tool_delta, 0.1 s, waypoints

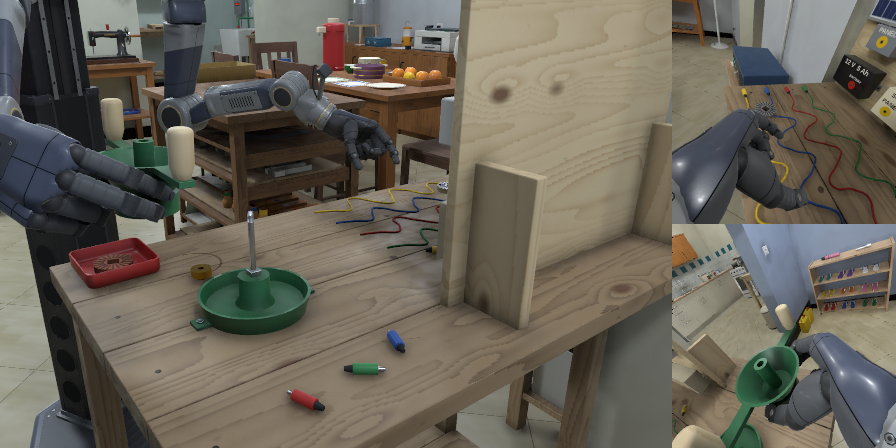R -179 160 502, 62 53 58, 68 0 -73, 49, tips 14 13 125, 23 78 126, 5 77 125, -10 43 56, -22 41 51. L 83 302 1151, 38 68 -63, -86 -1 -52, 52, tips 15 -1 124, 15 -92 125, 6 -44 74, -10 -40 66, -22 -39 60. Base. Camera 1209, 0 36 93, 100 0 0

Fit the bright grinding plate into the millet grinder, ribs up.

R501500499499500501486t505530493i499485498m500485496r500500500l501500500 L496469498499499502501t500501500i500500500m500500500r500499500l500500500 B500500500
